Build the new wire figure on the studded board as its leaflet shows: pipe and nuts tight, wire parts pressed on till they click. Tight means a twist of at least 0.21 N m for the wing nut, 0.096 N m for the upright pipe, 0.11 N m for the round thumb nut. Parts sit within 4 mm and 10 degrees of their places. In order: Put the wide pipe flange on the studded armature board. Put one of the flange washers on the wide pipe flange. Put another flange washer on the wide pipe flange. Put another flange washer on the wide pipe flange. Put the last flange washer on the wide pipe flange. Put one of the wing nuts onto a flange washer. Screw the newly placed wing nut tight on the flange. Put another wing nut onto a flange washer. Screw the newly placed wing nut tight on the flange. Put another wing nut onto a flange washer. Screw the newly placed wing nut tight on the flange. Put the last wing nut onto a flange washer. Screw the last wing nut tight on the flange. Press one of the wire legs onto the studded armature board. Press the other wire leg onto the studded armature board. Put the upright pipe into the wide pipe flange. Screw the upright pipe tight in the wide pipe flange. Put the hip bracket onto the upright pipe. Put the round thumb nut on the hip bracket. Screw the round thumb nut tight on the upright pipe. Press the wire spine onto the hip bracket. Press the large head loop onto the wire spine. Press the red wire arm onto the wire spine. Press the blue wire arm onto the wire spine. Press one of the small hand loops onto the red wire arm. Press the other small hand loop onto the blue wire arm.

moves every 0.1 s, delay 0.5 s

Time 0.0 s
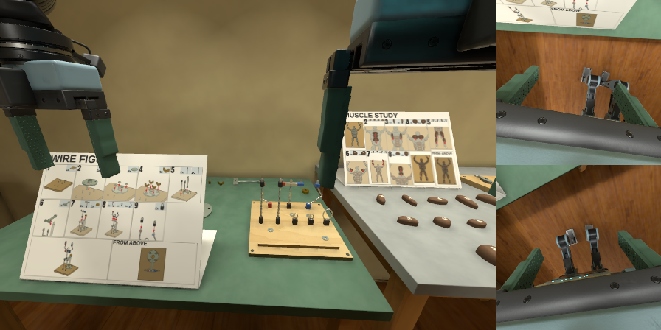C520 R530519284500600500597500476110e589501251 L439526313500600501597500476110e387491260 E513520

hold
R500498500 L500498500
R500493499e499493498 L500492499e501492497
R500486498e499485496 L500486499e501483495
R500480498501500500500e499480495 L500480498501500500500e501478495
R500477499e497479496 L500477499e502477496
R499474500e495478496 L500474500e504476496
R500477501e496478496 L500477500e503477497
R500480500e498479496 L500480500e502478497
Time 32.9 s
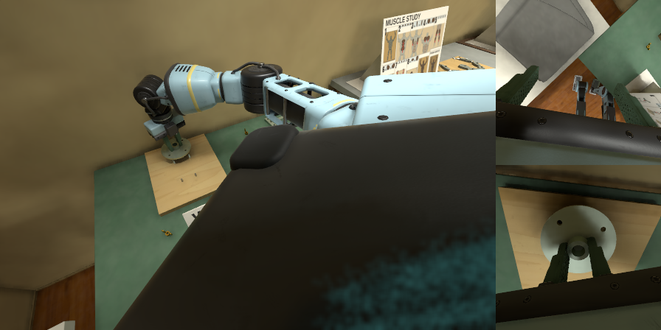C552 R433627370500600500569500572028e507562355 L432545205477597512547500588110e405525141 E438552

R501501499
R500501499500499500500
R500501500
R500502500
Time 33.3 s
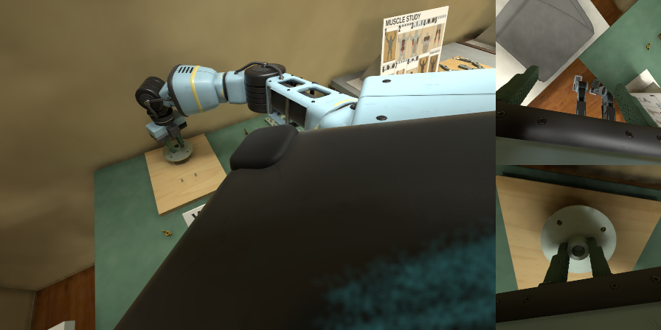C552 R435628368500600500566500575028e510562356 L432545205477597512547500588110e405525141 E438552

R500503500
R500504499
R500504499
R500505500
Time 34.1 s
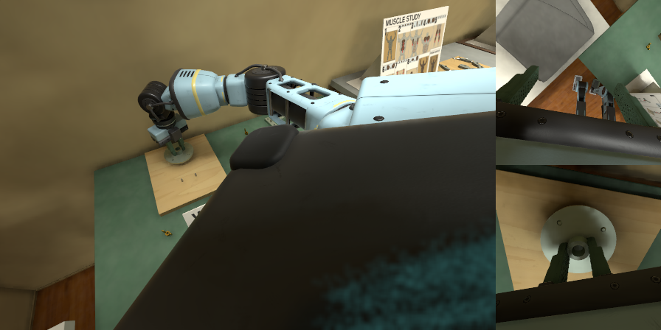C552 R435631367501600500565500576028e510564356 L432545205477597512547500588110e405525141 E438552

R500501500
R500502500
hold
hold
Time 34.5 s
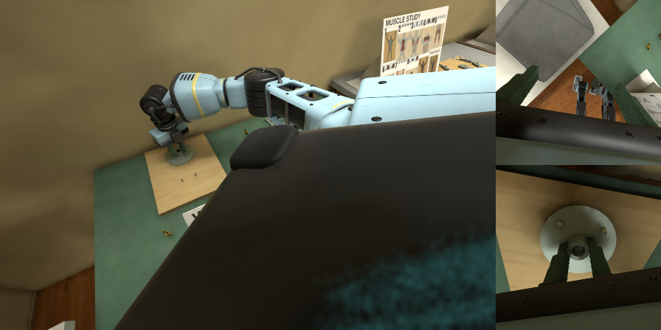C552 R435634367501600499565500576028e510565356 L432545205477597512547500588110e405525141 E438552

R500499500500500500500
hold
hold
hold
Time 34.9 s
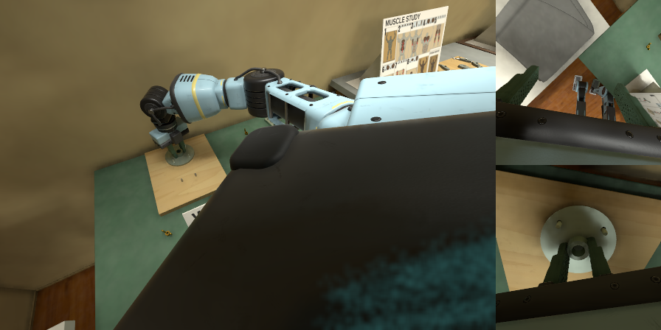C552 R435634368500600500565500576028e509565356 L432545205477597512547500588110e405525141 E438552

R500500500500500500512
hold
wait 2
R500499500
R500493500
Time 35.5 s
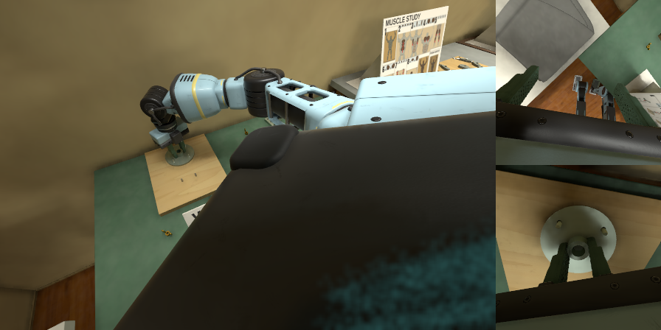C552 R435634367500600500565500576028e510565356 L432545205477597512547500588110e405525141 E438552

R502486500500501500500
R507477500500505500500
R514470501499510500500
R526468503499517500500
R537470505500523500497
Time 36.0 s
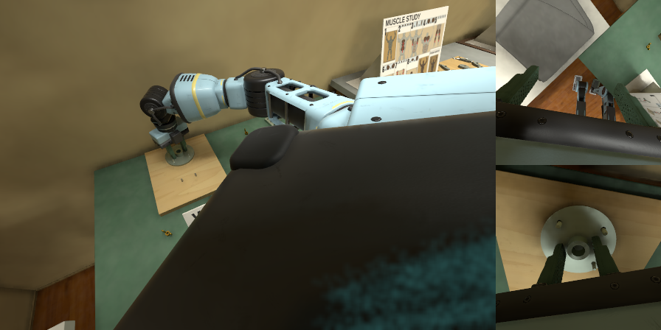C552 R435633367500600500565500576040e509565356 L432545205477597512547500588110e405525141 E438552

R545474506500527499500
R548478505499529499500
R548482505499530500500
R549485505500530500500
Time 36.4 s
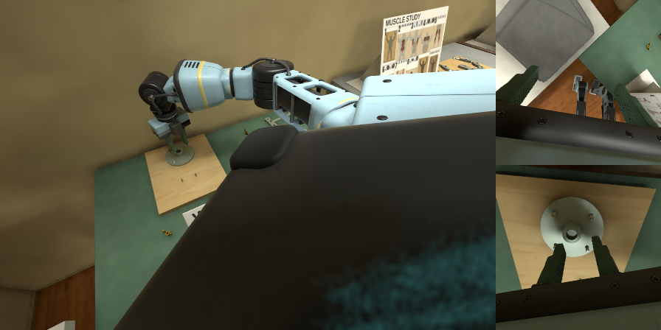C552 R440622368500600500573500568040e514561358 L432545205477597512547500588110e405525141 E438552

R551487505499530499500
R550488506499530499497
R550490506500530499500
R551491505500530499500
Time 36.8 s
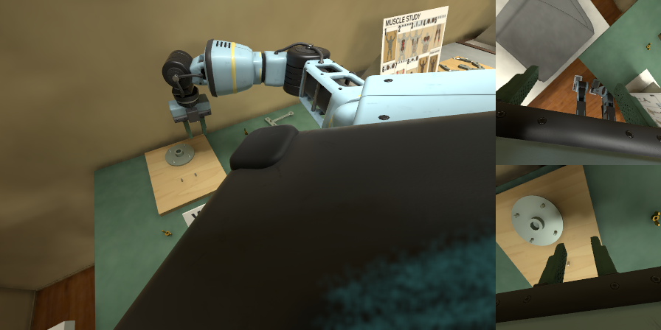C552 R459611370500600500595500532037e533556363 L432545205477597512547500588110e405525141 E438552

R552492505499530500500
R551493506499529500500
R550494506500529500500
R551494506500530500500e543486476
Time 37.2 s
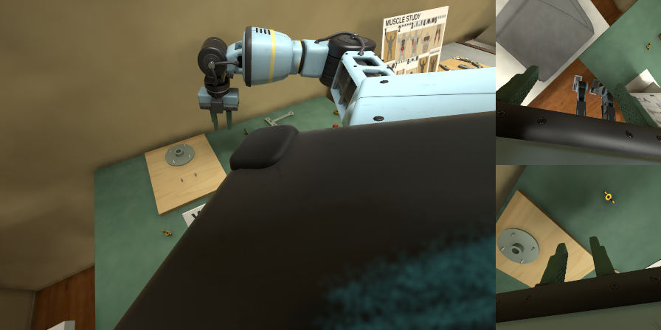C552 R481605372500600500599500486034e555550363 L432545205477597512547500588110e405525141 E438552

R552495505499530499500e539486474
R551496505499529499497e537487472
R551497506500529499500
R551497506500530500500
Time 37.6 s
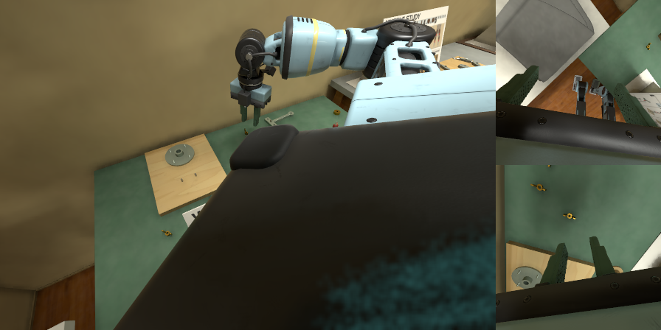C552 R504602374500600500583500444034e576543356 L432545205477597512547500588110e405525141 E438552

R552499505500530500500
R552499506500530500500e524492470
R552500506500530499500e521494471
R551501506500529499500e517493473
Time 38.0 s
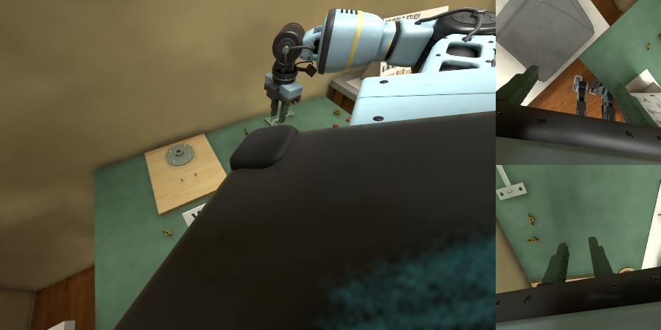C552 R527600376500600500549500413031e594537345 L432545205477597512547500588110e405525141 E438552

R551502506500529500500e515494474
R551503506500529500497e513497477
R552505506500530500500
R552506506500530499500
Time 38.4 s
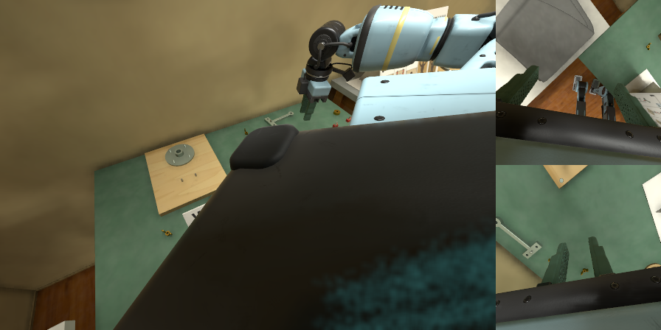C552 R550599379500600500504500400031e606532331 L432545205477597512547500588110e405525141 E438552

R551508505500529499500
R549511505500529500500e506504489
R549515505500527500500e505508492
R545520505500524499500e503509496
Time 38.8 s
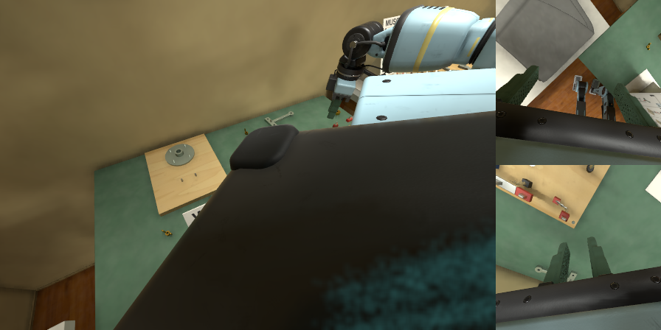C552 R573601381499600500460499408028e613529319 L432545205477597512547500588110e405525141 E438552

R533527504500517499500
R520533503501510500500
R508540502501505500500
R502541500e498518509
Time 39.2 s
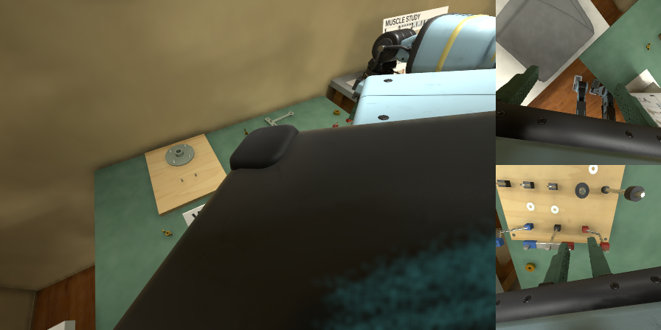C552 R598606383499600499421499439028e616530312 L432545205477597512547500588110e405525141 E438552

R500532500e498516508
R500522500e498510506
R500514500e499507503
R499509500
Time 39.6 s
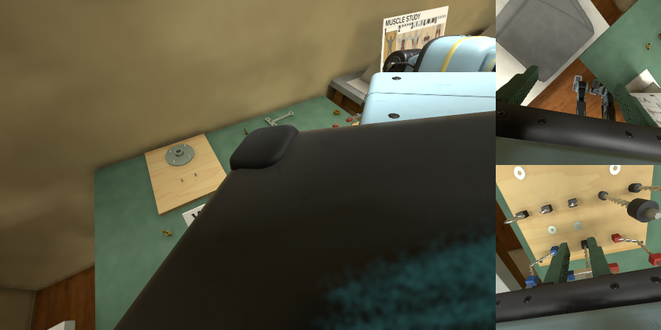C552 R608621384499600500411499455028e616536314 L432545205477597512547500588110e405525141 E438552

hold
hold
hold
R500501499500500499500
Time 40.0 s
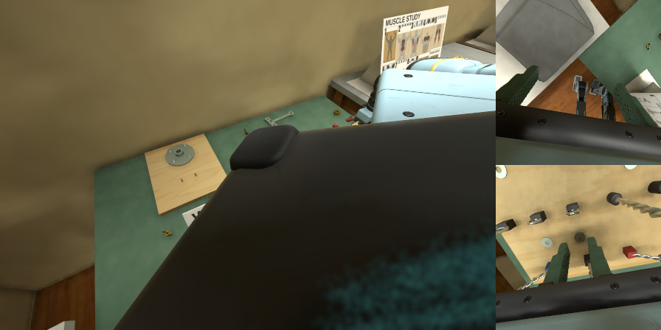C552 R608631384499600500411499455028e616540316 L432545205477597512547500588110e405525141 E438552

R499503499
R498505500
R499505500
R500505500
R500506500
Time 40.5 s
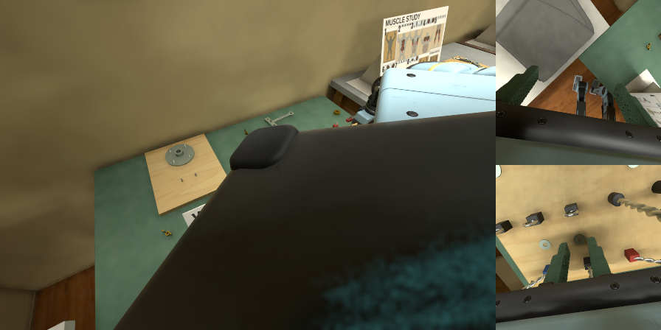C552 R608633384500600500411500455028e616542317 L432545205477597512547500588110e405525141 E438552

R500506500
R500505500
R500504500
R500504500
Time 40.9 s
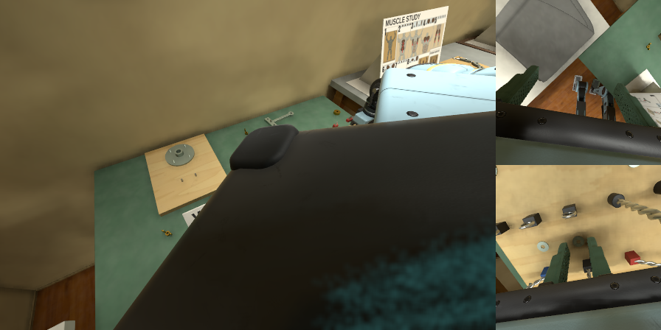C552 R608634384500600500411500455028e615542318 L432545205477597512547500588110e405525141 E438552

R500503500
R500500500
hold
hold
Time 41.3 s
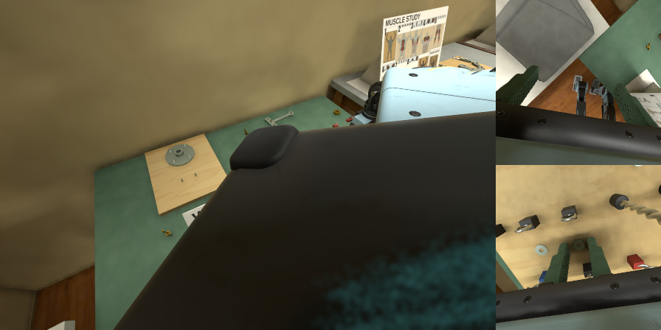C552 R608637384500600500411500455028e615543318 L432545205477597512547500588110e405525141 E438552

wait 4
Re497491505
Re493482512
Re492481512
Re491483513
Re490483513
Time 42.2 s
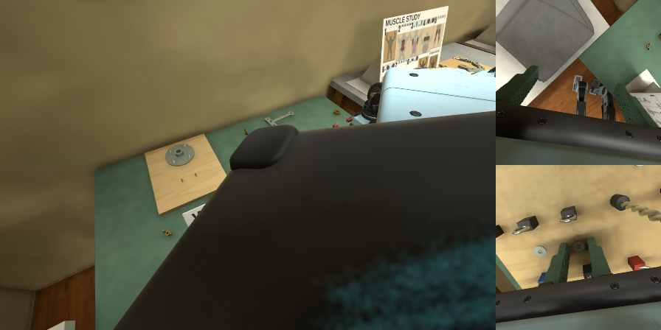C552 R608638384500600500411500455028e615543319 L432545205477597512547500588110e405525141 E438552

R500501500e488483514
Re487483514
Re488487513
Re488488512
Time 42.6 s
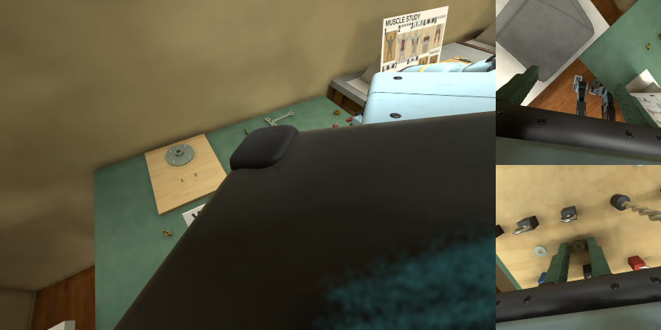C552 R608638384500600500411500455028e613537322 L432545205477597512547500588110e405525141 E438552

Re488490512
Re488491512
hold
Re495497504
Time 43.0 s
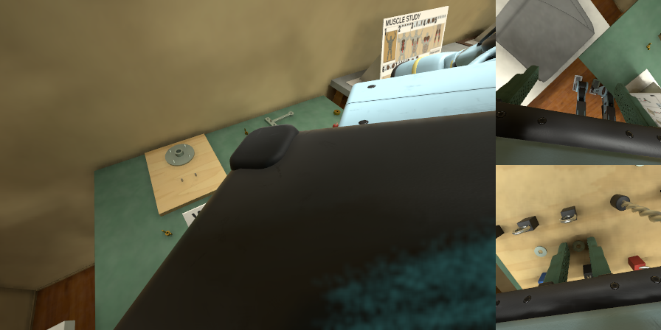C552 R608637384500600500411500455027e608530328 L432545205477597512547500588110e405525141 E438552

hold
hold
hold
hold
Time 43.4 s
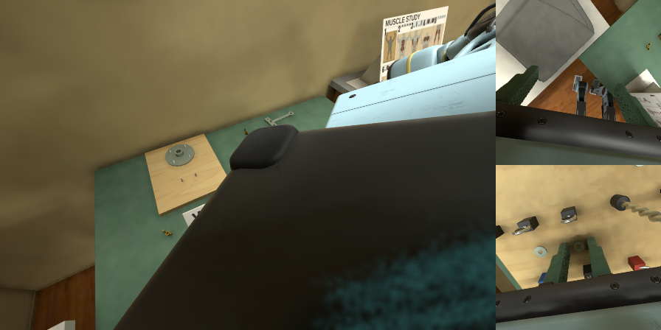C552 R608637384500600500411500455027e602525333 L432545205477597512547500588110e405525141 E438552

R500502500
R500502500500500500497
hold
R500502500500500500497
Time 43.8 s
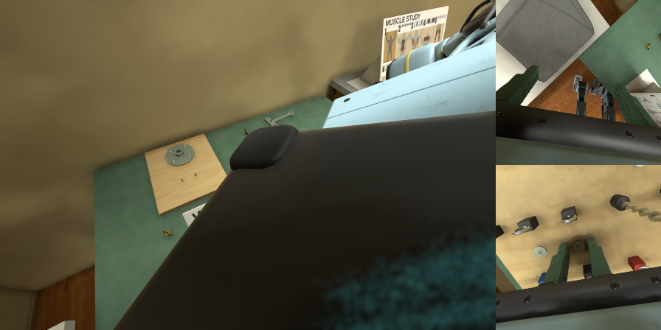C552 R608637384500600500411500455027e601524334 L432545205477597512547500588110e405525141 E438552

hold
R500502500500500500497
hold
R500502500500500500497
hold
R500502500500500500497
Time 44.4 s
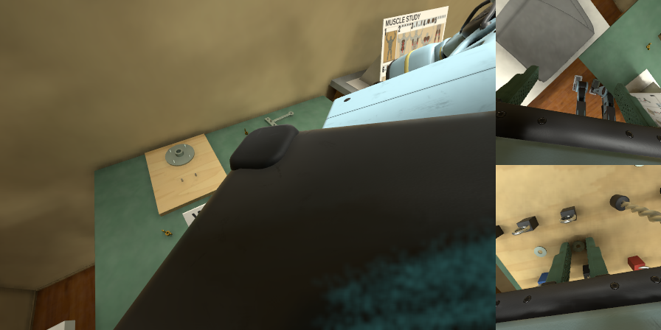C552 R608637384500600500411500455023e601524335 L432545205477597512547500588110e405525141 E438552

hold
hold
R500500500
R500495500
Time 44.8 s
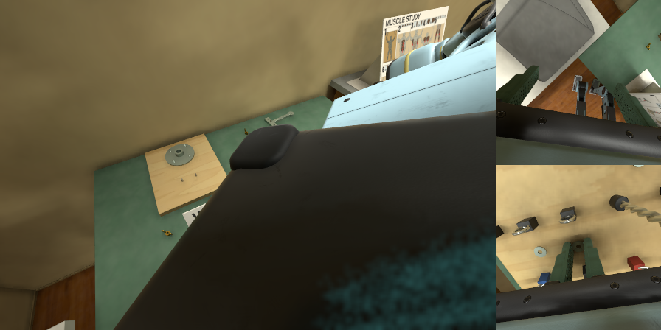C552 R608637384500600500411500455017e601524334 L432545205477597512547500588110e405525141 E438552

R500483501
R501471500
R501460499
R499452500
R495455500500498500500
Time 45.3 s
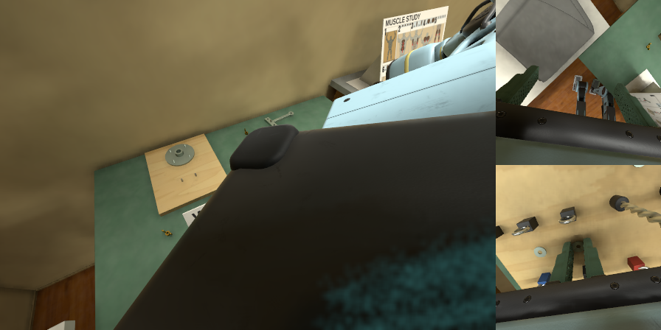C552 R608637384500600500411500455016e601524334 L432545205477597512547500588110e405525141 E438552

R489462500500496500500
R475469499500493500500e497481489
R461476498499490500500
R453482498499487501500
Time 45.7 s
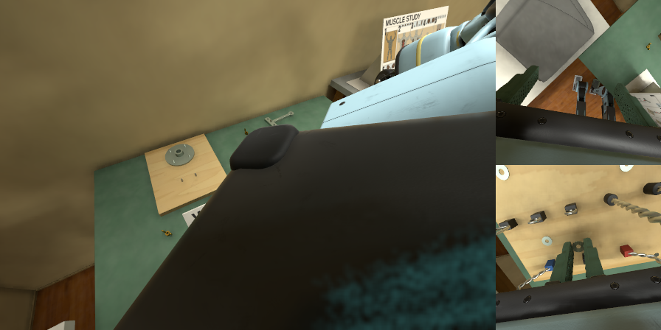C552 R608625384500600500411501455016e602516330 L432545205477597512547500588110e405525141 E438552

R450487498500485501500
R449491498500484500500
R448493497499484500500
R447495497499484501500
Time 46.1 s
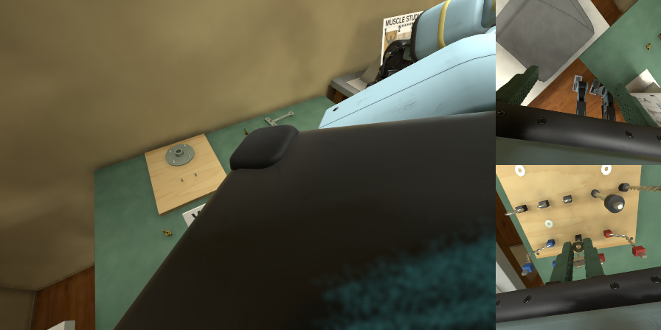C552 R602608384501600501414501449016e601505323 L432545205477597512547500588110e405525141 E438552

R447496498500483501500
R447498498500484501500e489504515
R447499498500484500500e489508518
R447500498500484500500
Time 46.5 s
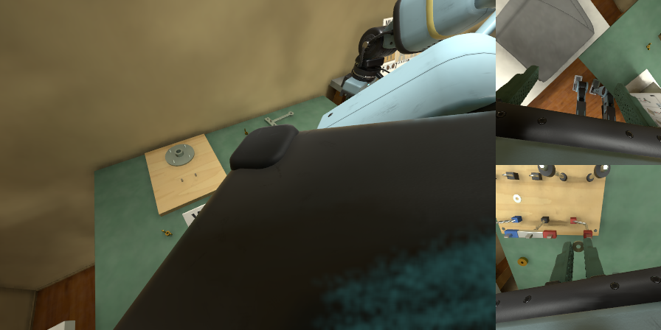C552 R580601383501600500427501431016e595499325 L432545205477597512547500588110e405525141 E438552

R448501497500484501500
R448502497500484501500
R448503498500484500500
R447504498500484500500
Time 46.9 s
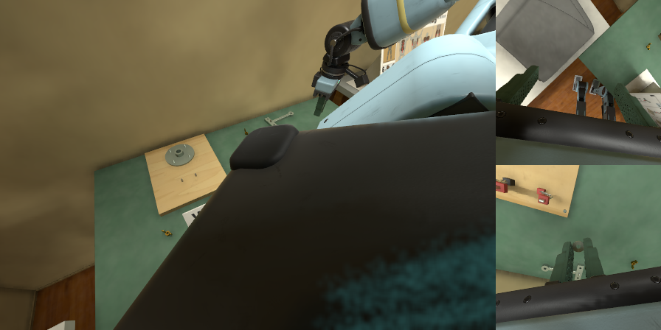C552 R557600382500600500447500415016e590499331 L432545205477597512547500588110e405525141 E438552

R449504498500484501500
R456504498500486501500
R464504498500489500500e487537520
R467504498500490500500e490545518
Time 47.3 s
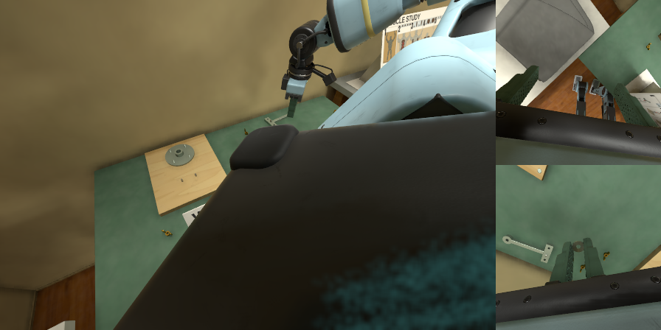C552 R533600381500600500469500405016e583504340 L432545205477597512547500588110e405525141 E438552

R472503499500491501500e488537514
R478503500500493501500e485515509
R480502501500494501500e480493506
R479502499500494501500e476480504
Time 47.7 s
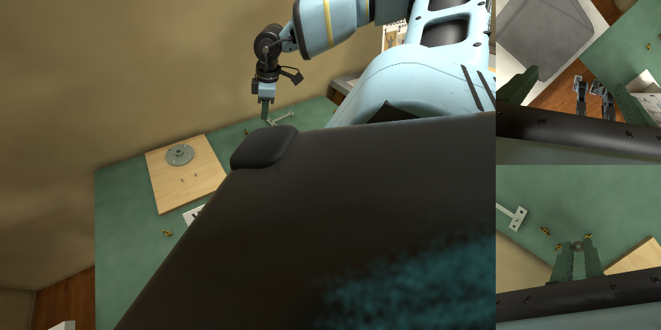C552 R511602381501600500493500400016e576517351 L432545205477597512547500588110e405525141 E438552

R478502499500494500500e472476503
R470504499500491500500e458474503
R457508499501487501500e447479503
R449511499501484501500e442489502
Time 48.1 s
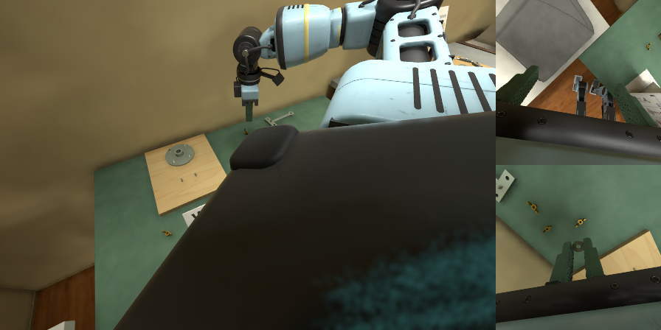C552 R499603380501600500506500400016e570530357 L432545205477597512547500588110e405525141 E438552

R448512498500483501500
R450514498500483501500
R451515499500484501500e451514498
R452519499500484501500e453519496
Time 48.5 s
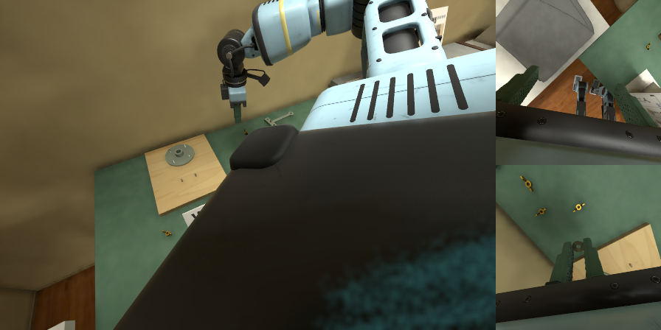C552 R488605380501600499517499402016e556520359 L432545205477597512547500588110e405525141 E438552

R453523499500484501500e452523493
R459527499501486500500e457526491
R468530500501490500500
R480526501500494501500
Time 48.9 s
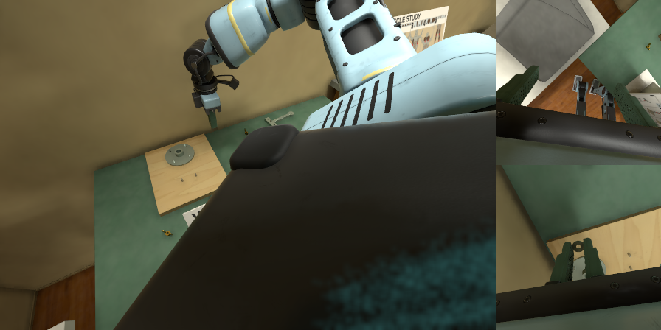C552 R466610379501600500542500409016e530518360 L432545205477597512547500588110e405525141 E438552

R491519502500496501500
R497509502501498501500
R500503501
hold
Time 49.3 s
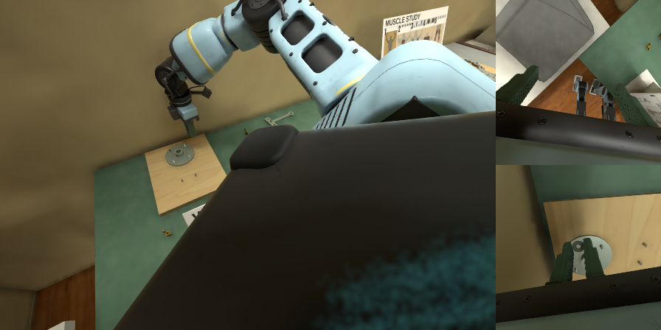C552 R445621378501600499562499421016e509529357 L432545205477597512547500588110e405525141 E438552

hold
hold
hold
hold
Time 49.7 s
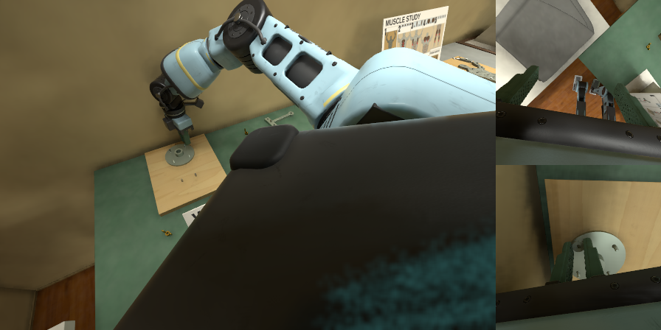C552 R439630378500600499567499426016e502536355 L432545205477597512547500588110e405525141 E438552

R498500499
R496500497
R495501496
R496501496
R498502498
R500503500
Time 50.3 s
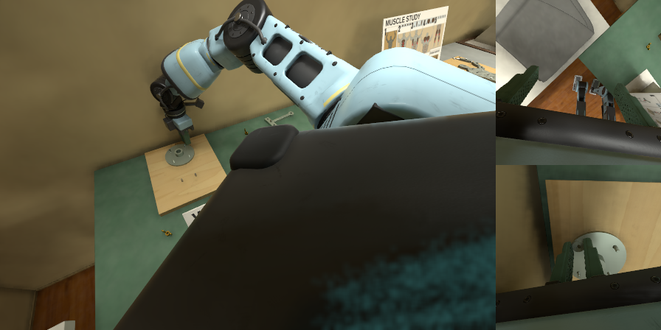C552 R440630378500600500567500426016e502536355 L432545205477597512547500588110e405525141 E438552

R500503500
R500503500
R500505500
R500506500
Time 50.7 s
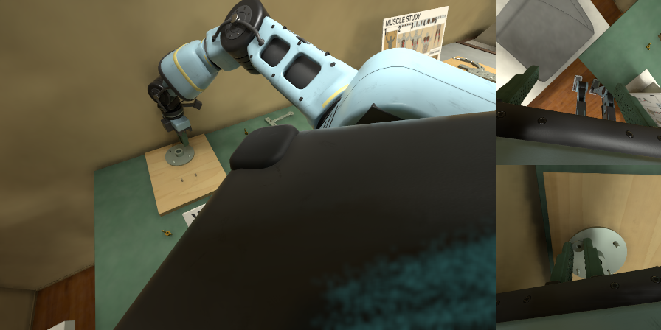C552 R438630376500600500567500426016e501536354 L432545205477597512547500588110e405525141 E438552

R500499500
hold
hold
R501501500
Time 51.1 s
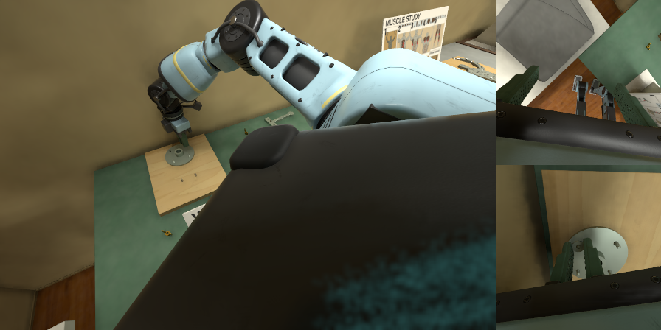C552 R438631376500600500567500426016e500537354 L432545205477597512547500588110e405525141 E438552

hold
hold
R501497500
R502494501
